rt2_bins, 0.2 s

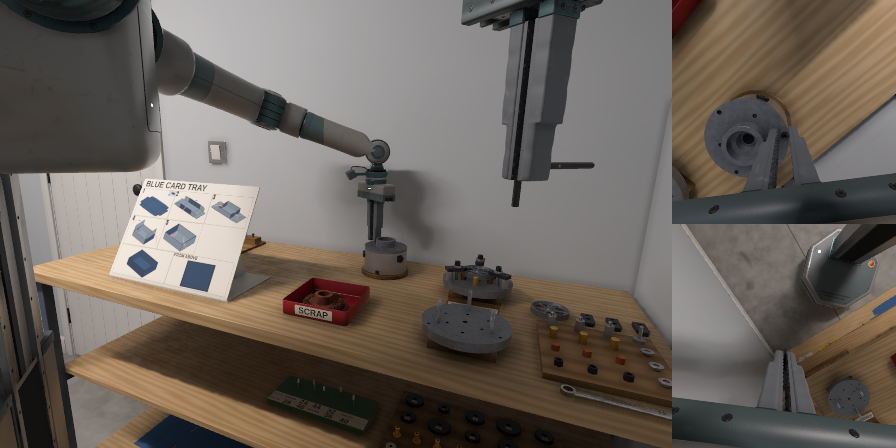R 426 -358 370, 0 0 -100, -6 100 0, 4. L 692 433 97, 0 0 -100, -17 99 0, 16. Base. Camera 167 -599 390, 35 91 -21, 93 -36 1

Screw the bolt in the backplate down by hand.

0 128 128 128 128 128 128 255 129 128 128 128 128 217 224 128 128 128
